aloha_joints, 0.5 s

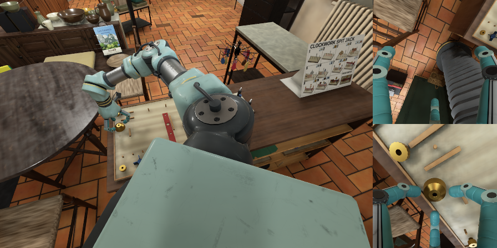R joints 76 52 -100 78 -117 80 30, 526 -394 44, 0 0 -100, -91 42 0, 53, tips 0 -35 137, 30 17 137, -30 17 136. L joints 112 20 -93 92 -107 115 -56, 488 56 375, 0 0 -100, 0 -100 0, 142, tips 0 82 147, 71 -41 147, -71 -41 147. Torso joints 391. Base. Head -71 53. Camera 51 -72 658, 19 -57 -80, -95 -33 0
[1.952, 0.345, -1.629, 1.600, -1.874, 1.999, -0.976, 1.00, 0.000, 0.082, 0.147, 0.071, -0.041, 0.147, -0.071, -0.041, 0.147, 1.329, 0.907, -1.747, 1.361, -2.041, 1.390, 0.516, 0.38, 0.000, -0.035, 0.137, 0.030, 0.017, 0.137, -0.030, 0.017, 0.136, 0.391, 0.000, 0.000, 0.000, -1.239, 0.925]

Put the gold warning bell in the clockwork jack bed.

[1.952, 0.345, -1.628, 1.600, -1.874, 1.999, -0.976, 1.00, 0.000, 0.082, 0.147, 0.071, -0.041, 0.147, -0.071, -0.041, 0.147, 1.262, 0.873, -1.739, 1.300, -2.043, 1.326, 0.525, 0.38, 0.000, -0.035, 0.137, 0.030, 0.018, 0.137, -0.030, 0.018, 0.136, 0.391, 0.000, 0.000, 0.000, -1.239, 0.925]
